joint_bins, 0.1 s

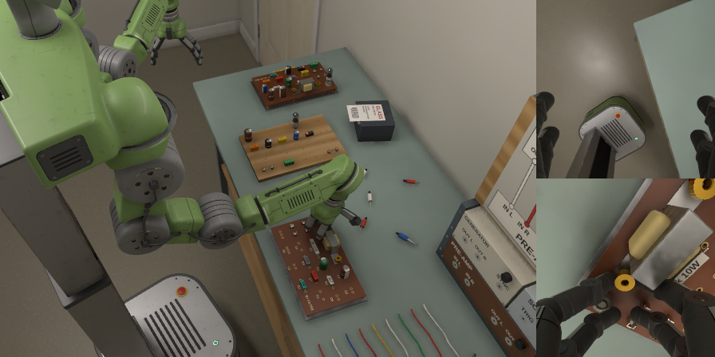R joints 14 -16 65 51 58 -134 -162, 465 -258 45, -6 16 -99, -94 -34 0, 15, tips 18 -16 147, 18 15 147, -18 12 146, -18 -13 146. L joints 35 -12 96 26 125 142 -126, 441 447 190, 0 0 -100, 80 -60 0, 126, tips 18 74 147, 18 -74 147, -18 -74 147, -18 74 147. Torso joints 793. Base. Camera -60 -759 1124, 37 52 -77, 81 -59 -1

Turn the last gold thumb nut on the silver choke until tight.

129 123 133 128 123 139 160 0 128 134 125 128 120 122 128 121 123 128 136 123 128 128 128 128 128 128 128 255 128 128 128 128 128 128 128 128 128 128 128 128 128 128 128 128
